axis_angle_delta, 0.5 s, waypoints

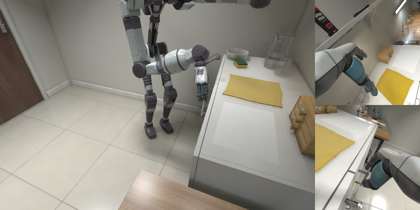R 617 56 793, 19 18 -97, 70 -72 0, 40, tips 21 28 153, 30 88 155, 6 88 154. L 668 263 1326, 17 2 -99, -98 -14 -17, 119, tips 22 14 152, 30 -130 154, 6 -130 154. Camera 1300 -513 1333, -76 30 -58, 38 93 -2

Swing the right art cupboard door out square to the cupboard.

right position: 0.5 0.4 -1.6; rotation: -0.22 -0.58 0.79 1.0; gripper: 3.9; thumb: 0.0 0.1 0.0; index: 0.0 -0.1 0.0; middle: 0.0 0.0 0.0
left position: 0.0 0.0 0.0; rotation: 0.04 0.41 -0.91 0.1
